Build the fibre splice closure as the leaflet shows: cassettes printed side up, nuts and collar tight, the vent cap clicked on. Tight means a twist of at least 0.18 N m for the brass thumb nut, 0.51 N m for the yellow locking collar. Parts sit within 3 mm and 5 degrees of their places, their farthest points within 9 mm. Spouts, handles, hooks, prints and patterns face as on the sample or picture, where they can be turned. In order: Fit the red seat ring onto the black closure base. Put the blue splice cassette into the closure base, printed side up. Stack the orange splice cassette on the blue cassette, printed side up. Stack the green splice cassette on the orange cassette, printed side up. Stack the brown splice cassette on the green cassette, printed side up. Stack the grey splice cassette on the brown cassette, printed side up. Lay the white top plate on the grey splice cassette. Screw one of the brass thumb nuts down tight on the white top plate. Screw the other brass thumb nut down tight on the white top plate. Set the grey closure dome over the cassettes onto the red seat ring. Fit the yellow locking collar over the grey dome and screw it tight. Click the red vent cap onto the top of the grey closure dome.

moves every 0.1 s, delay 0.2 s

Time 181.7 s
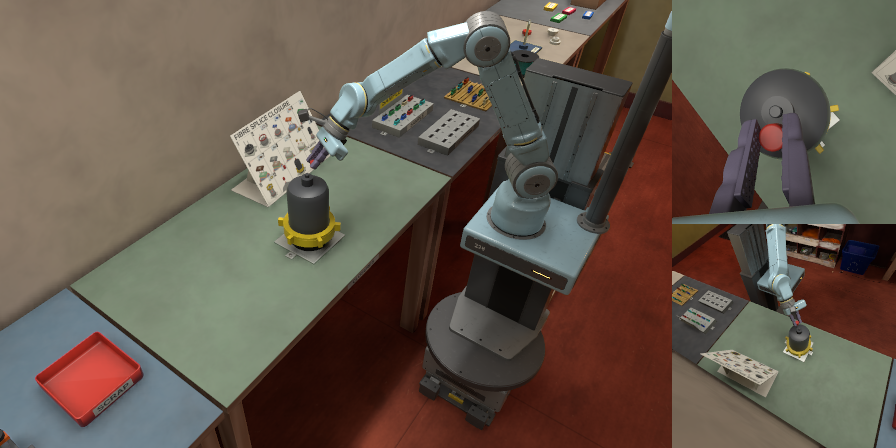C541 R484696531439575474461500592018e585617538

R496506498
hold
R500500500
hold
hold
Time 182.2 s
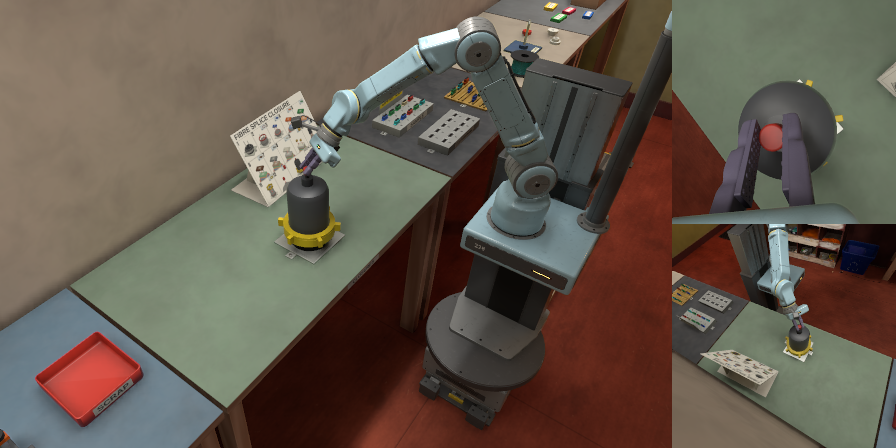C541 R480700529439575474461500592018e580619538

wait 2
R500502500
R500503500
R500504500
R500504501
R500504501
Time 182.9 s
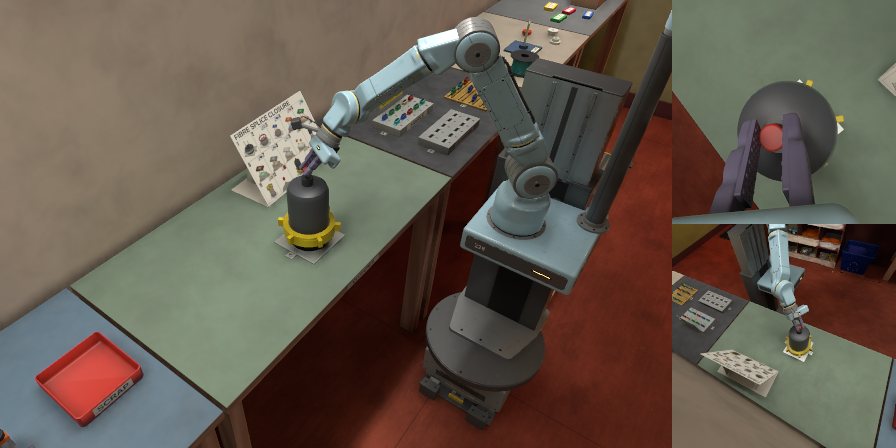C541 R480701529439575474461500592018e580620538

R500505500
R500505499
R500504500
R501506500
R501507500
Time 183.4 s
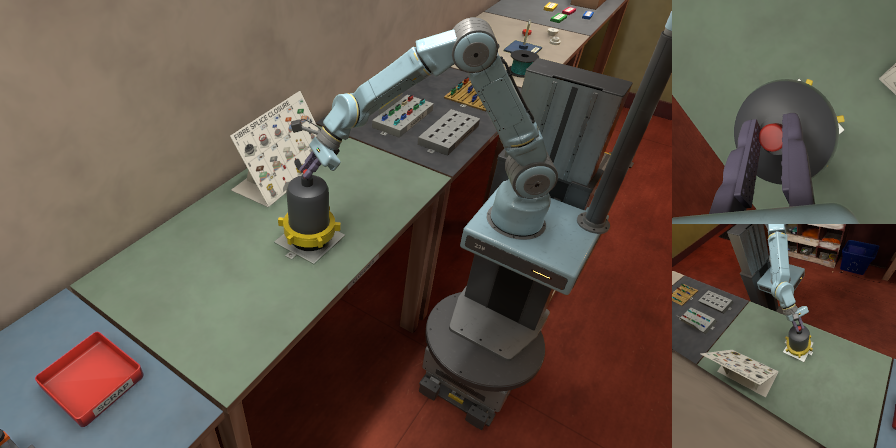C541 R480702529439575474461500592018e579620539

R500500500
hold
hold
hold
hold
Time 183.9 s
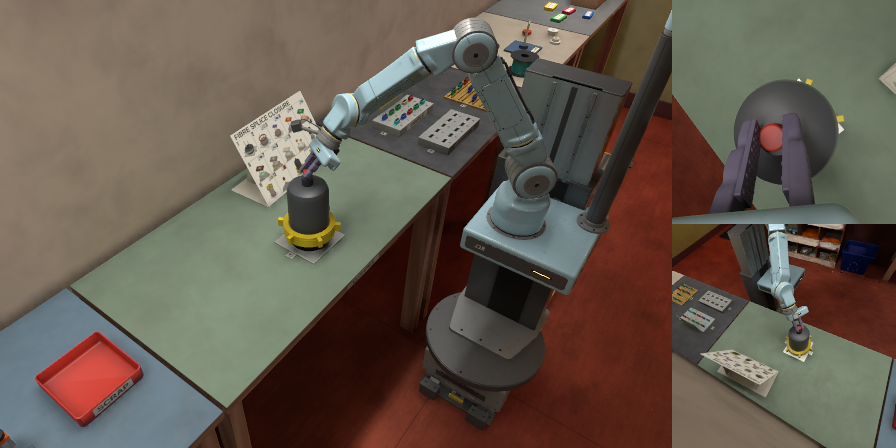C541 R480702530439575474461500592018e579620538

hold
R500501499
R500502499
R500504500
R499506500
R499507500
R498509500
R498511500
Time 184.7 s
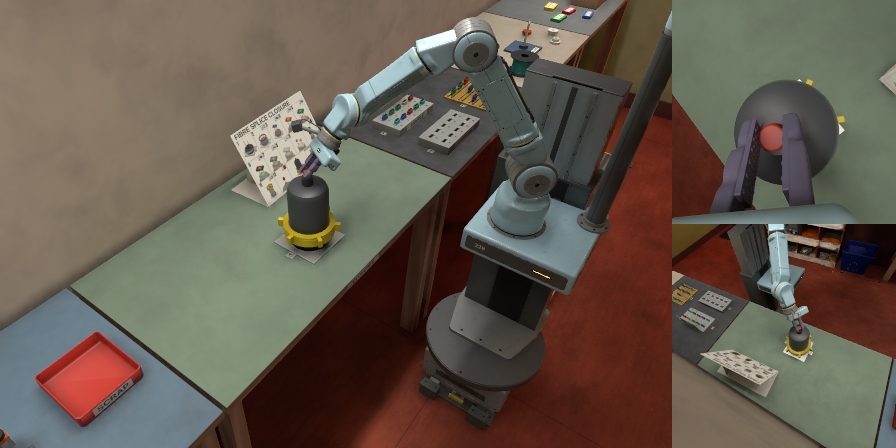C541 R480702529439575474461500592018e579620539

R498512500
R499501500500500500500
R499501500501500499500
hold
hold
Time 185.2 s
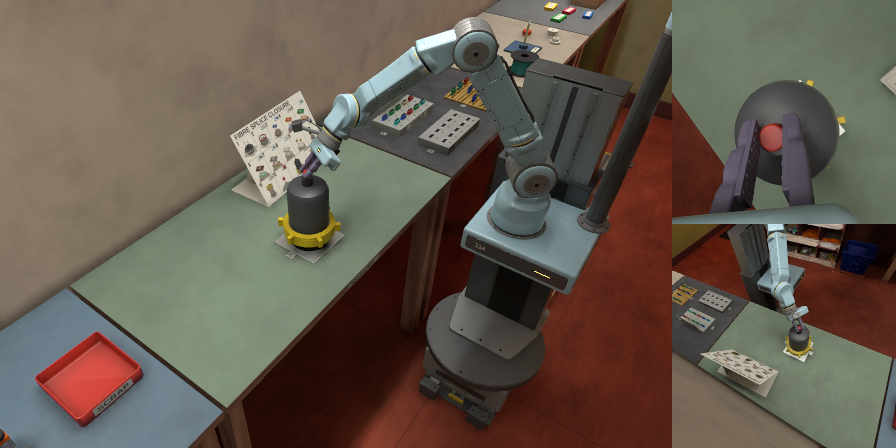C541 R480702529439574473461501592018e579620539

hold
hold
R500501500500500500513
R501502500
hold
R500500500
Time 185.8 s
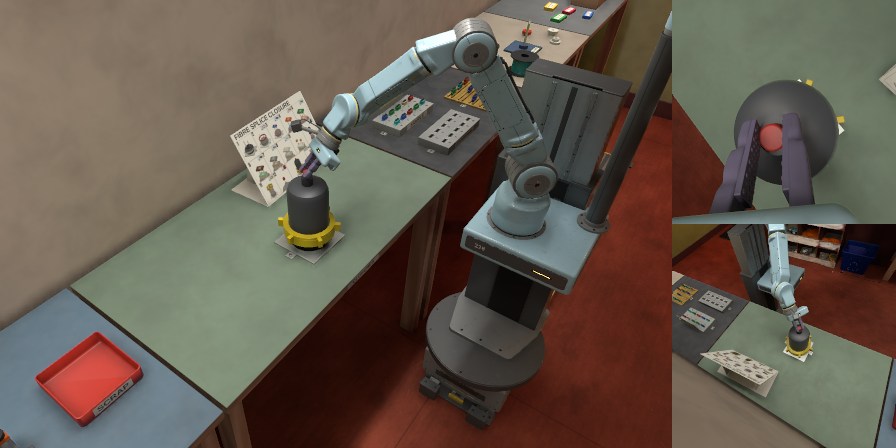C541 R480703529439575474461500592022e579620539

hold
hold
R499495501
R499490503500500500469
R501487500
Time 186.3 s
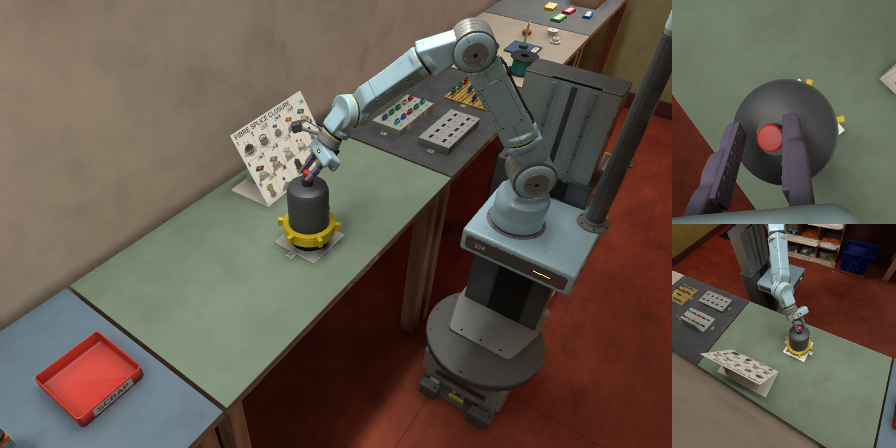C541 R480703529439575474461500592031e579620539

R503487497
R504492494
R504498495
R503501497
hold
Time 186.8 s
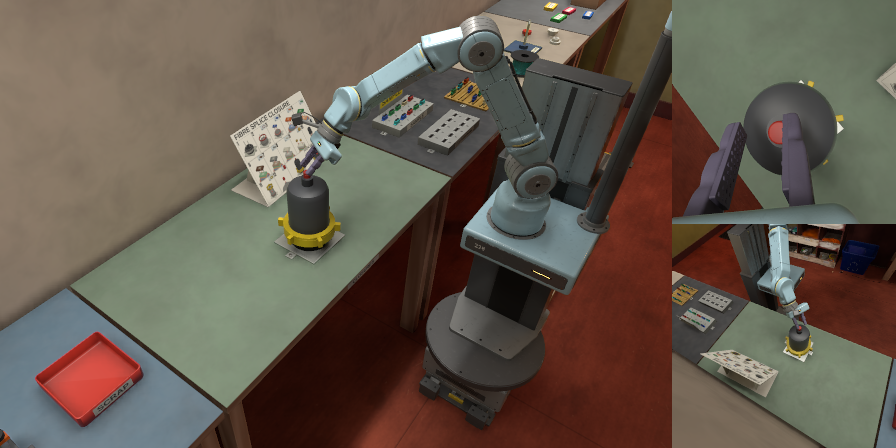C541 R481697529439575474461500592029e582618537

hold
hold
hold
hold
R500501500
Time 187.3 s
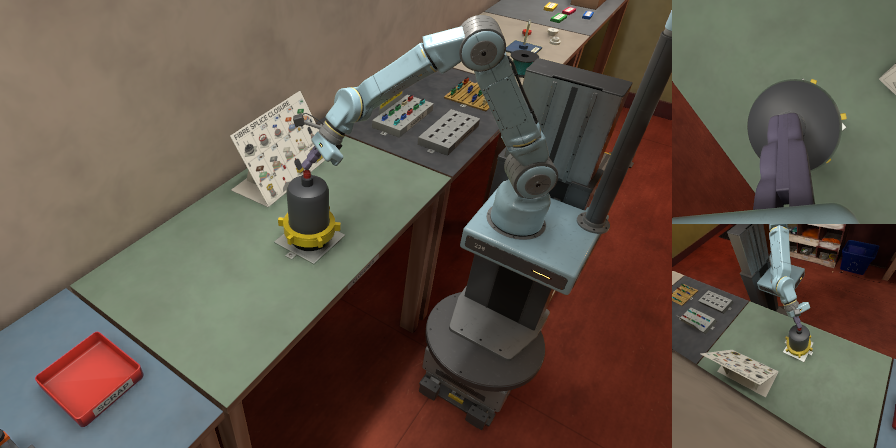C541 R481697528439575474461500592000e583618536

R499503500
R499504500
R499505500
R500505500
R499506500
R499508499
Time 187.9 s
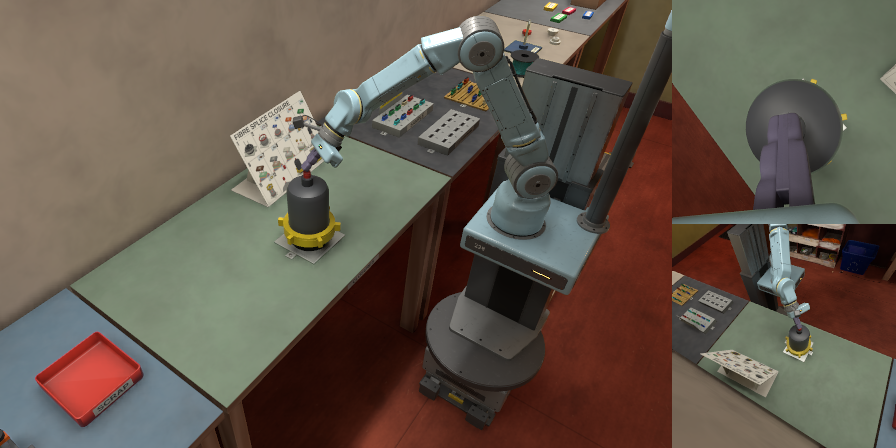C541 R481699528439575474461500592000e582619537

R499510499
R498512499
R498514499
R499516499
R498518498
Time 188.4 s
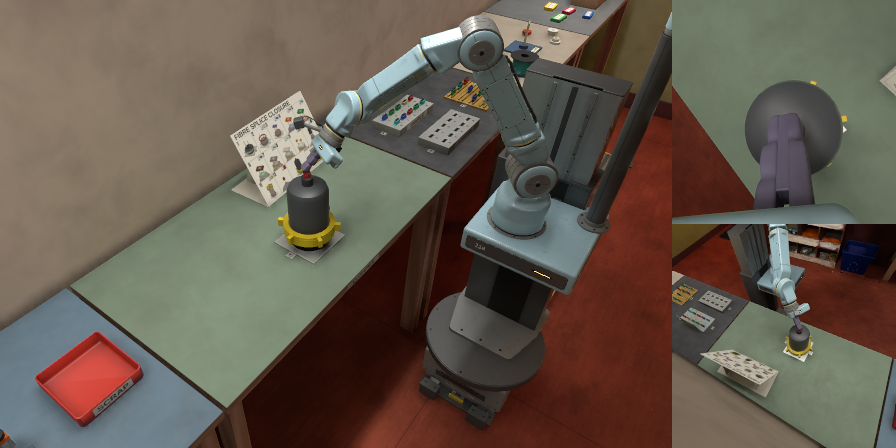C541 R481699528438574474461500592000e581619538

R498520498
R497522498
R499502500500500498500
hold
hold
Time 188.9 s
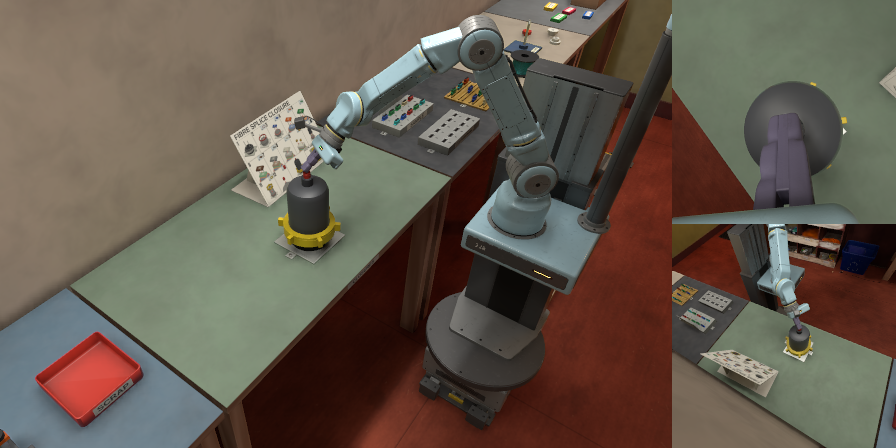C541 R481699528437573474461499592000e581619538

hold
hold
hold
R502498500501500498500
R506491502
R514481506
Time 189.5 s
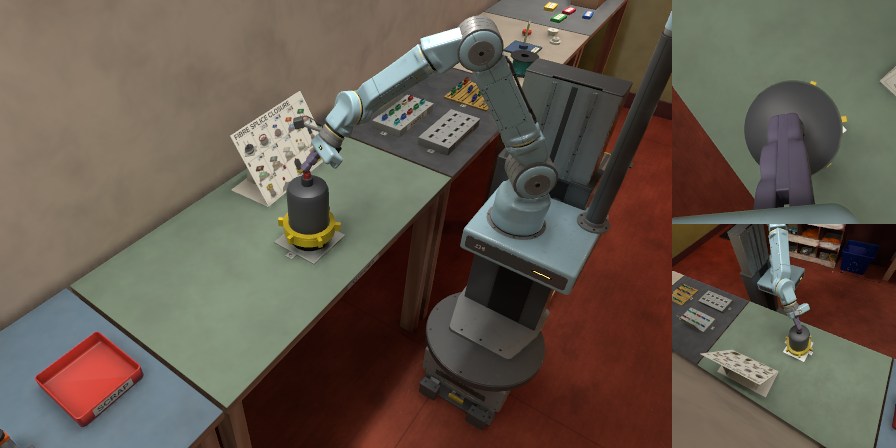C541 R481699528438574474461500592000e582619537

R523473511500500500540
R529468513500500500540
R532466513500500500540
R531467513500500499540
R527471512500500499540
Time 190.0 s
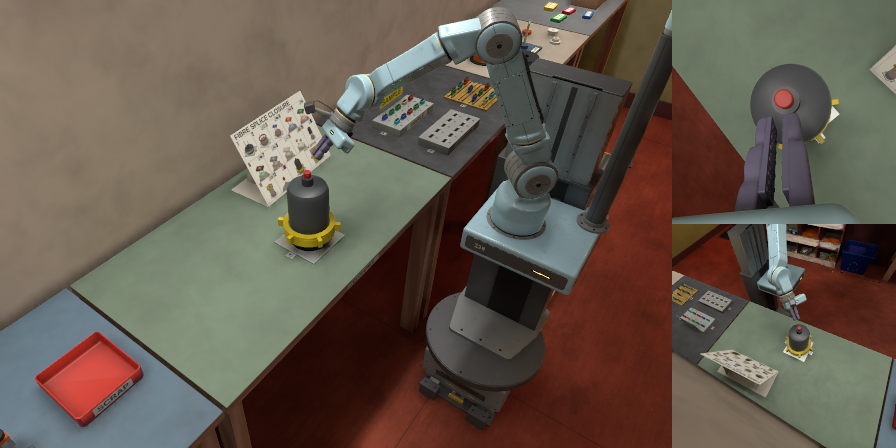C541 R490689532439575474461500592012e593613537

R518480509500500500532
R511487505
R505495502
hold
hold
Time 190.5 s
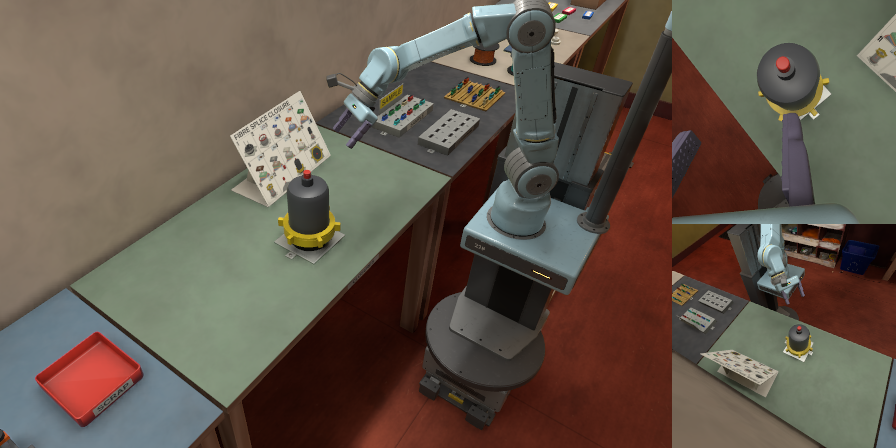C541 R503675537439575474461500592072e609608538

hold
hold
hold
hold
hold
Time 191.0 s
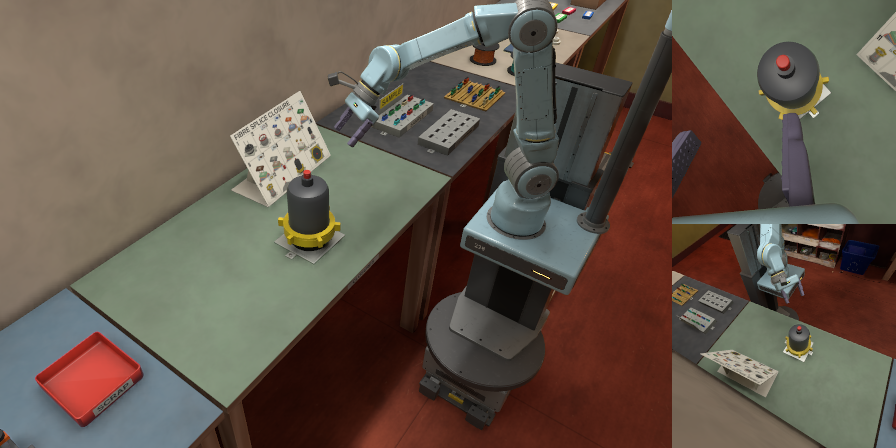C541 R503675537439575474461500592072e609608538

hold
hold
hold
hold
hold
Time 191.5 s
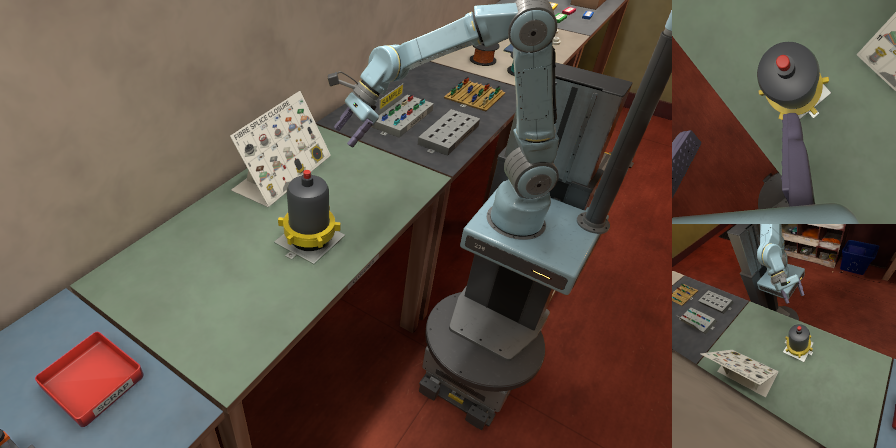C541 R503675537439575474461500592072e609608538

done
